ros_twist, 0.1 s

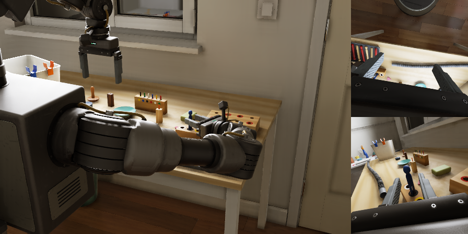R 735 -154 89, 38 92 -6, 93 -38 -1, 40. L 457 27 311, 0 0 -100, 0 100 0, 110. Camera -483 -691 699, 82 41 -41, 44 -90 -1

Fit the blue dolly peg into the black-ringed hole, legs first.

right_twist: {linear: {x: -0.047, y: -0.115, z: 0.096}, angular: {x: 0.02, y: -0.04, z: 0.04}}
right_gripper: {position: 0.073}
left_twist: {linear: {x: 0.000, y: 0.000, z: 0.000}, angular: {x: 0.00, y: 0.00, z: 0.00}}
left_gripper: {position: 0.110}
